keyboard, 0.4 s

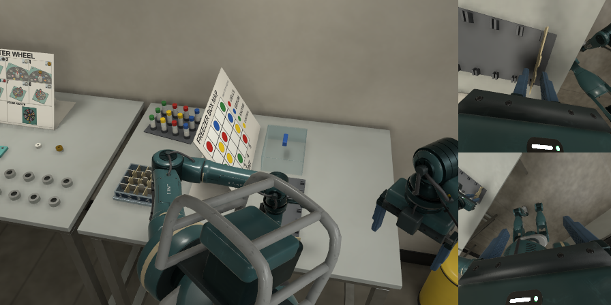R 311 676 479, 0 100 0, 69 0 -72, 110. L 112 1081 810, 1 100 0, -21 1 -98, 24. Base. Camera 1122, -1 68 73, 100 2 0

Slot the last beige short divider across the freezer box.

L> f1 x24
